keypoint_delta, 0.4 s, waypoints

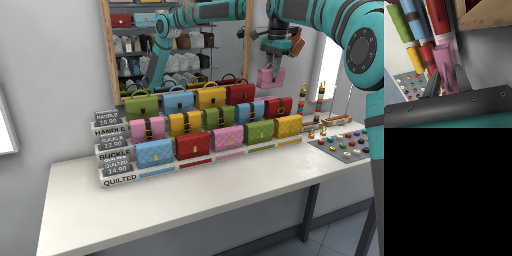R 291 202 967, -3 100 5, -37 -6 93, 30. Base. Camera 436, -1 40 92, 100 1 0

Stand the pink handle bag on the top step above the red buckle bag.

R499519502497499509505500492 B500500500
